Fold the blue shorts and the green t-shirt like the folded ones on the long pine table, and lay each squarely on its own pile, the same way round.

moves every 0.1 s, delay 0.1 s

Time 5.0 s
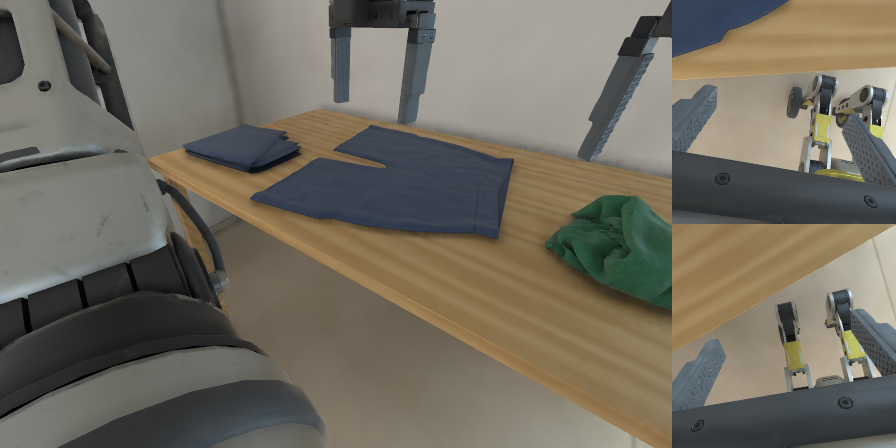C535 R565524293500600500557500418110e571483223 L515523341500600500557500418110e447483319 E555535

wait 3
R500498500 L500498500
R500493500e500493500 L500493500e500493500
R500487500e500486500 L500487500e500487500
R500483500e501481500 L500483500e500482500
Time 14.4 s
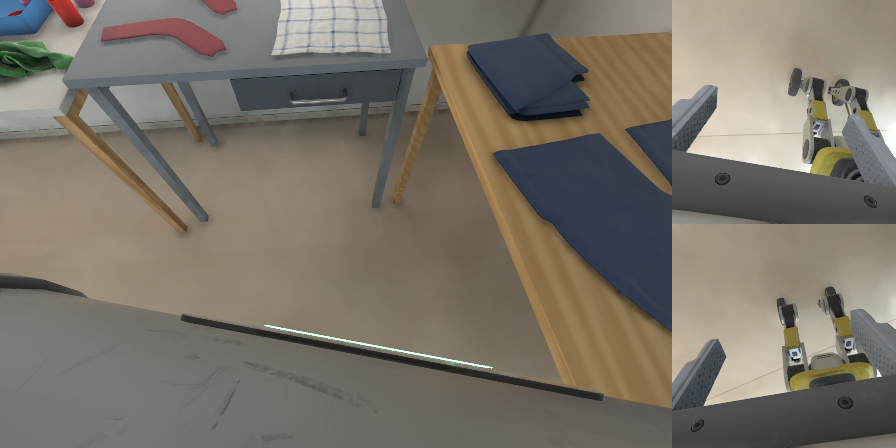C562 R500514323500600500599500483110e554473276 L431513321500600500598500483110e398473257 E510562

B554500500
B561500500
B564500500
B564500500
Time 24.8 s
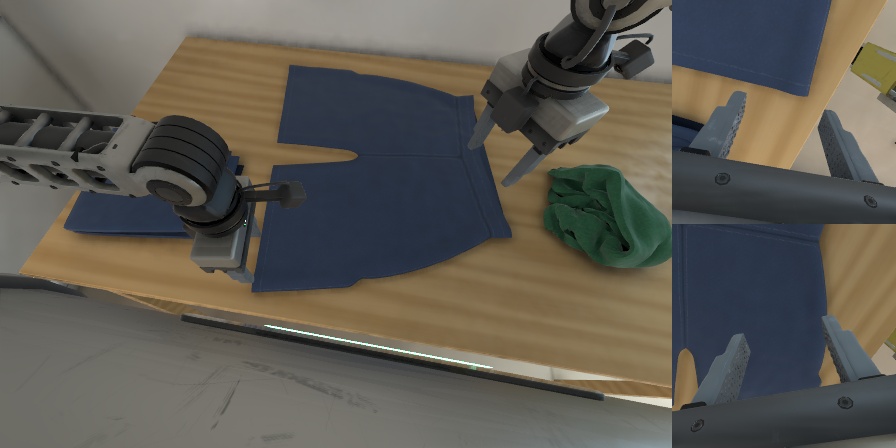C562 R561583315499600500540500409059e610499272 L471605289500600499499500400059e399548294 E510562

R531541496500517499495e519533490 L499511497500500500495
R530540497500517500500e519536487 L499513497
R531540497500517500496e515530488 L499514497500500500496
R531540496500516500500e511525489 L500513497
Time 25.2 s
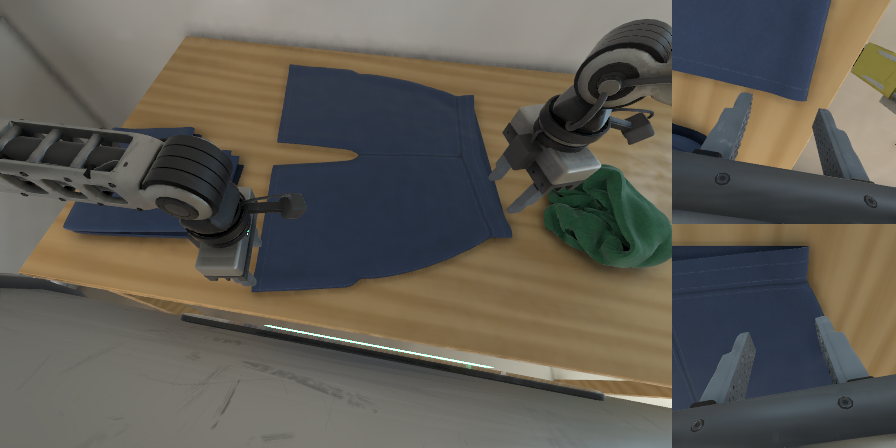C562 R574601314500600500517500401050e619513267 L471609287500600499499499400050e399550293 E510562

R528537496500515500500e510525488 L500512496
R518524498500510500500e507519491 L500508498
hold
L499500500
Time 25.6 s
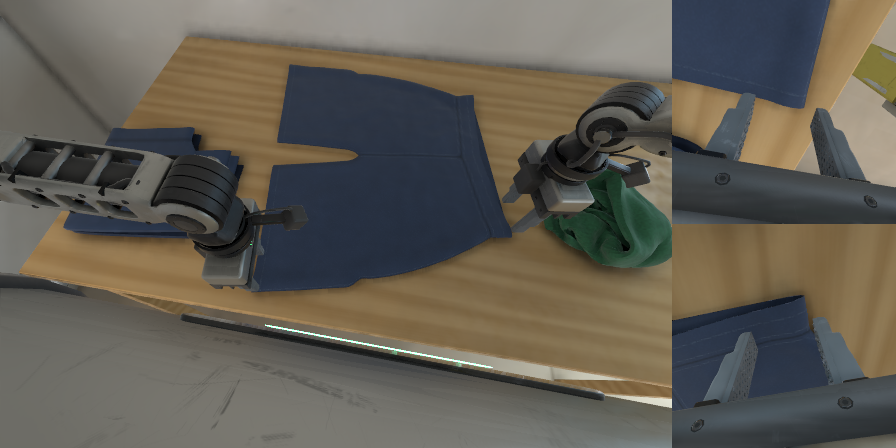C562 R584614312499600500499500400050e623524263 L470614286500600500499500400050e399552292 E510562

hold
hold
R500500499
R500508500500501500500 L503508500500499500500
R499522500500502500500 L509522499500497500500
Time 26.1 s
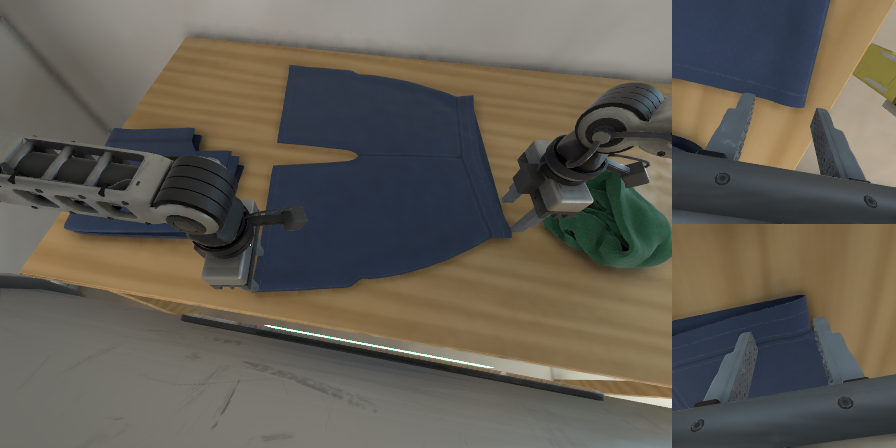C562 R584614312500600500499500400050e623524263 L470614286500600500499500400050e399552292 E510562

R498528500500503500500 L511528499500497500500
R499522500 L506522500
R500514500 L502514500500499500500
R500510500 L500510500
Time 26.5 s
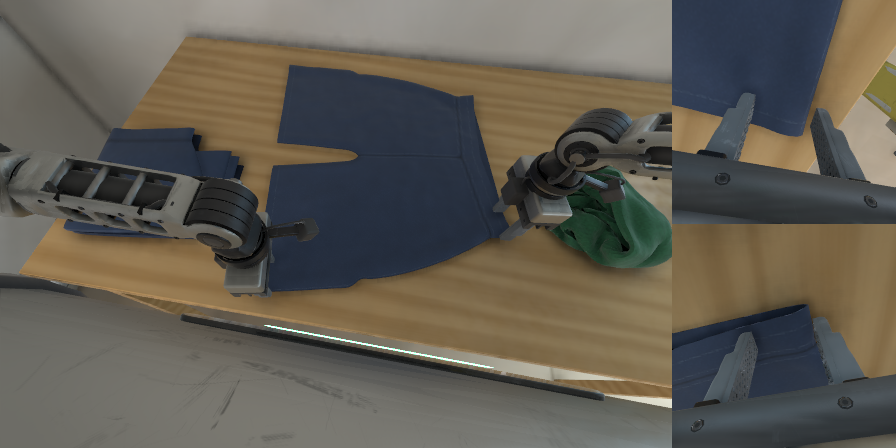C562 R583623312500600500496500400050e621528265 L473623286500600499502499400050e402558292 E510562

R499507501 L500506500
L500503500
R500502500
hold
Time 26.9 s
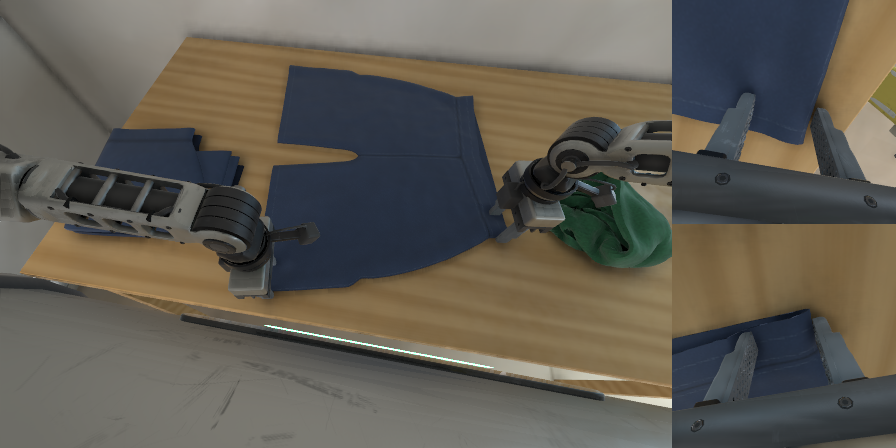C562 R583625313500600500496500400050e621530266 L474626286500600500503500400050e403559292 E510562

hold
R500502499500500500494 L500502500499500500494
hold
hold
hold
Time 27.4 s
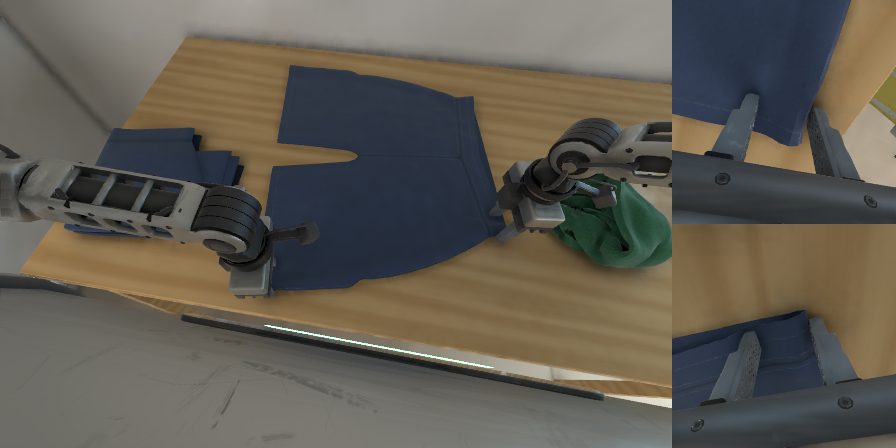C562 R583625313500600501496501400044e621530266 L474626286500600500503500400044e403559292 E510562

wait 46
R500502499499500500493 L500502499499500500493
hold
hold
hold
R501502499499500500494 L499502499499500500494
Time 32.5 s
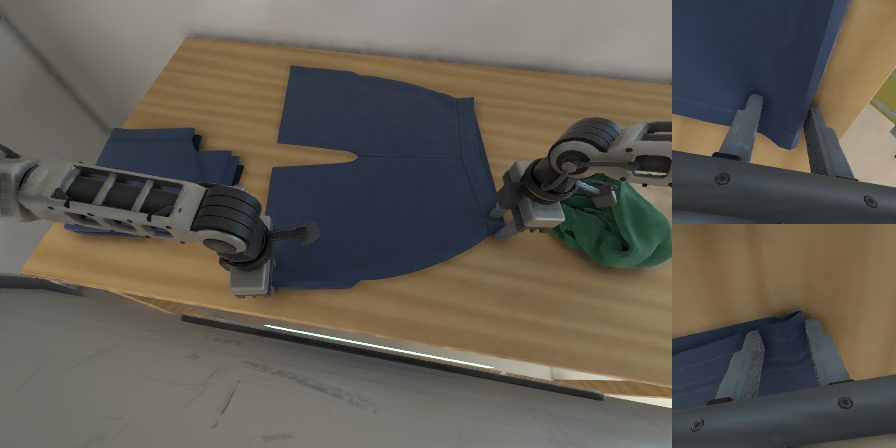C562 R583625313500600501496501400037e621530266 L474626287500600500503500400038e403559292 E510562

hold
L499502498499500501497
hold
R501502498499500499493 L499502499499500500496
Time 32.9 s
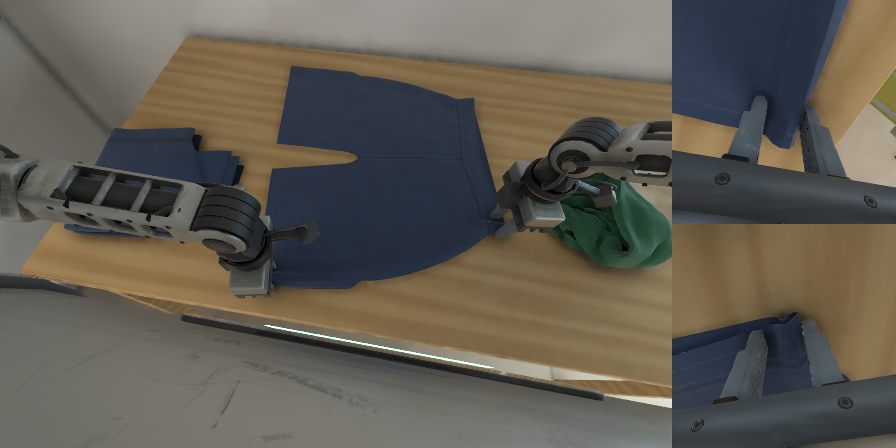C562 R583625313499600501496501400032e621530266 L474626287500600500503500400029e403559292 E510562

hold
L499502499499500500497
hold
R501502499499501500493 L499502498499500501496
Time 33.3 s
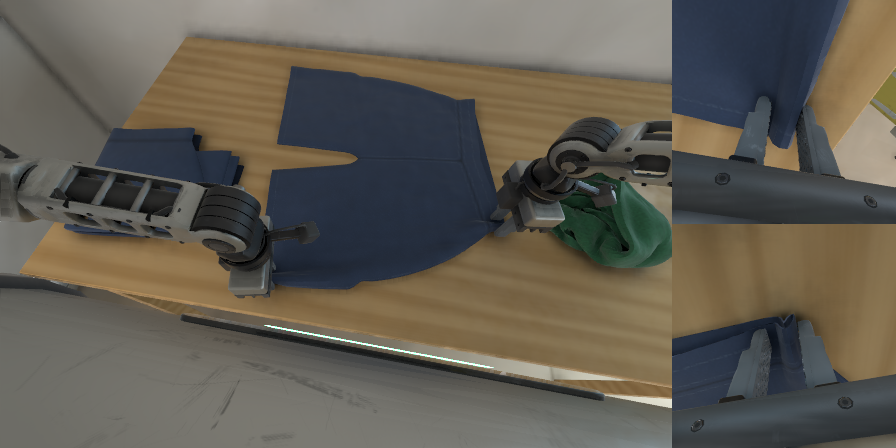C562 R583625313500600501496501400025e621530266 L474626287500600500503500400023e403559292 E510562

hold
R501502499499500500500 L500502499499500501497
hold
R501502499499500500494 L499502499499500500495
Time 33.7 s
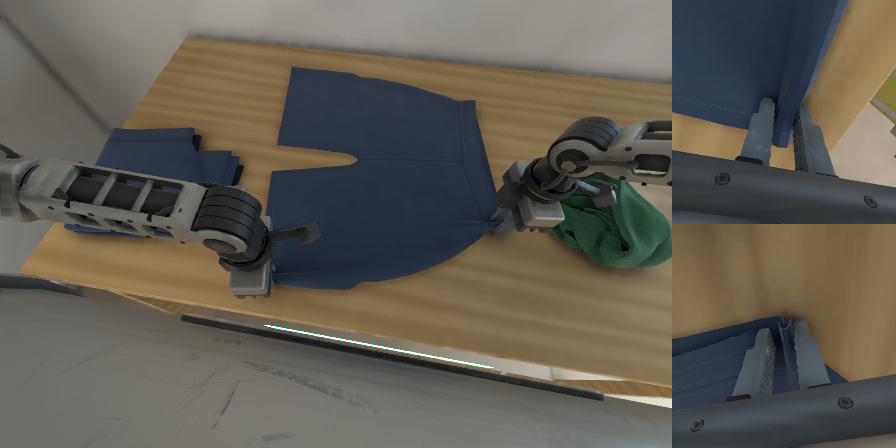C562 R583625313500600501495501400018e621530266 L474626287500600500503500400018e403559292 E510562

hold
R501502498
hold
R501502498500500499495 L499502499500500500494
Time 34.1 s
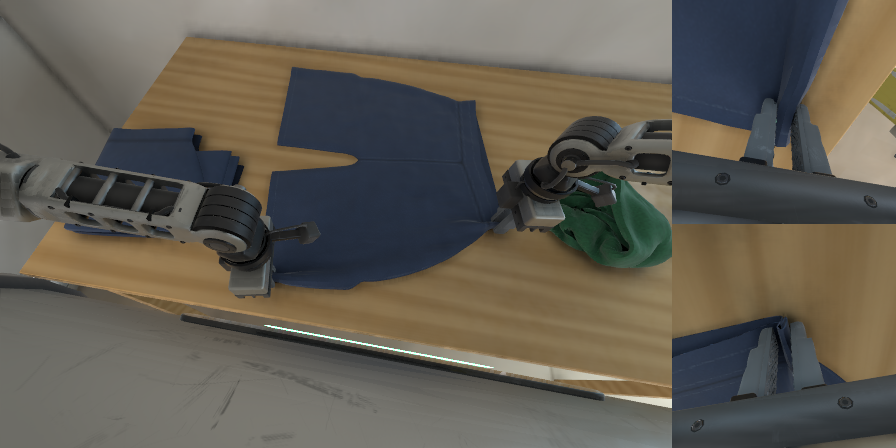C562 R583625313499600500496500400013e621530266 L474626286500600500503500400014e403559292 E510562

hold
hold
R501502499499500500500
L499502499499500501494
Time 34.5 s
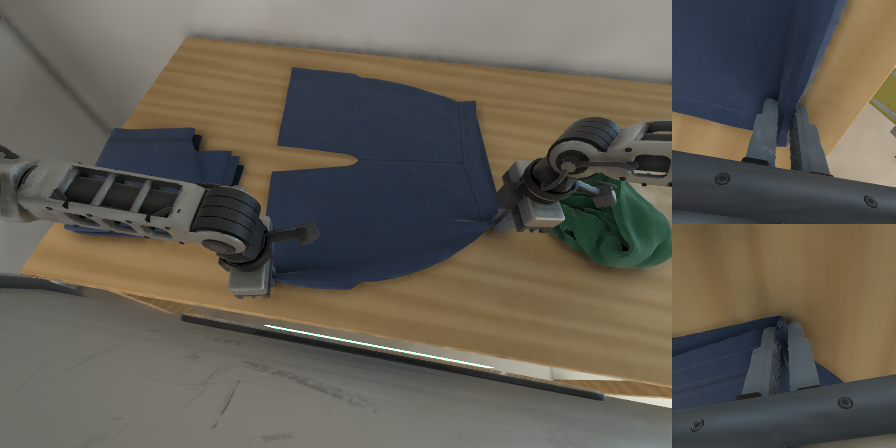C562 R583625313500600501496501400009e621530266 L474625286500600500503500400012e403559292 E510562

hold
hold
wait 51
R500495491 L500491497497501501500
R499487483499501500500 L500478495494502501500
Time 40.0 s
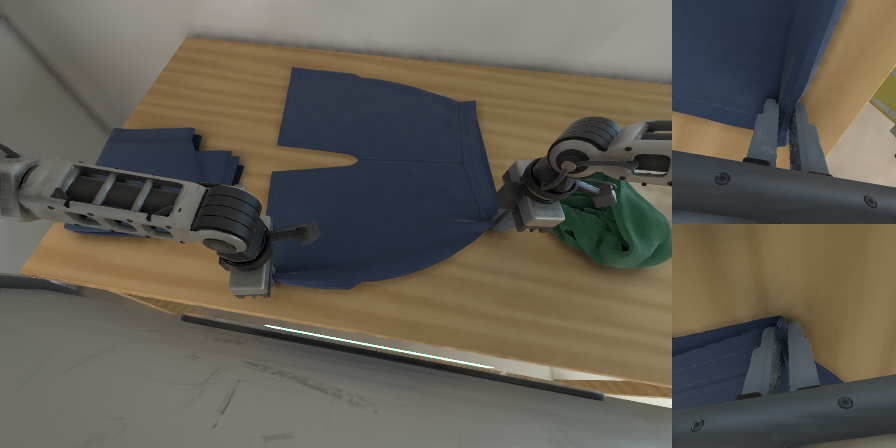C562 R583625313500600501496501400009e621530266 L474625286500600500503500400011e403559292 E510562

R499482480 L500471495493503501495
R499481480500501500500 L499470495493503501495
R499481480500501500500 L499471496493503501500
R499481480499501500500 L499471496493503501500
